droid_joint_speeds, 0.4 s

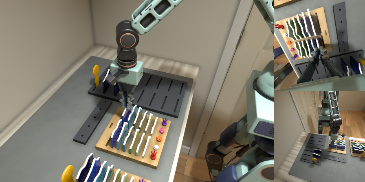R joints -11 39 11 98 -10 45 115, 522 162 119, 0 -1 -100, 100 1 0, 5. Torso joints 430. Base. Camera 308 710 688, 23 -72 -65, -94 -34 4

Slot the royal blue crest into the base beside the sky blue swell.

[-0.01, 0.03, -0.01, 0.01, 0.00, -0.04, 0.00, 1.00, 0.000, 0.000, 0.000, 0.000]
